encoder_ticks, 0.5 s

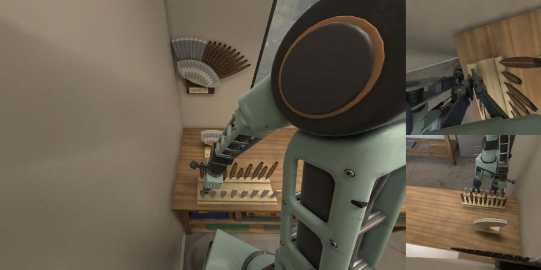R joints -43 20 1 138 26 21 -94, 240 263 113, -7 16 -98, 92 39 0, 3. Torso joints 424. Base. Head 24 45. Camera -6 168 737, 65 29 -71, 41 -91 0
1564,2273,2061,3618,2346,2286,980,3,424,0,0,2048,2320,2559

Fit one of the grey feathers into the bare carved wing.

1545,2228,2040,3614,2313,2333,1018,0,424,0,0,2048,2319,2559
